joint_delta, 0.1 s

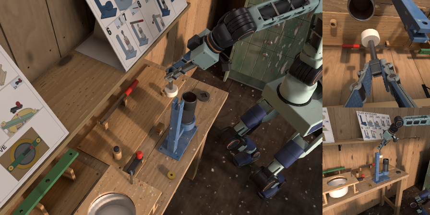R joints -12 12 -14 83 -25 59 44, 609 -114 304, 43 -42 -80, 62 78 -7, 19. Torso joints 189. Base. Camera 1025 488 999, -35 -54 -77, -87 49 5

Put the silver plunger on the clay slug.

R414513498481410611686481 B500500500
